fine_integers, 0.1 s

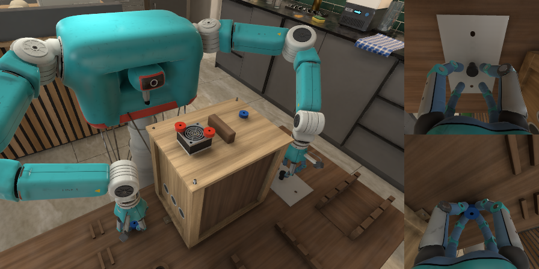R 405 -179 -9, 0 0 -100, -95 -32 0, 19, tips 0 -17 122, 17 0 122, 0 16 122, -15 0 121. L 498 352 36, 0 -1 -100, 73 -68 1, 42, tips 0 28 123, 28 0 123, 0 -28 123, -28 0 123. Base. Camera 769 -221 650, -61 43 -66, 52 85 7
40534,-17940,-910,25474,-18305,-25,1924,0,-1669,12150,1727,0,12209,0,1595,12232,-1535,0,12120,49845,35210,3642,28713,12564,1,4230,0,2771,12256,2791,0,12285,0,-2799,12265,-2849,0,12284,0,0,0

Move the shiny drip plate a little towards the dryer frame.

40528,-17995,-1153,25458,-18304,-44,451,0,-190,11290,-542,-100,10842,0,-378,11147,353,-100,11033,49869,35186,3674,28701,12581,3,4192,0,2779,12255,2802,0,12280,0,-2807,12259,-2772,0,12274,14,-1,5
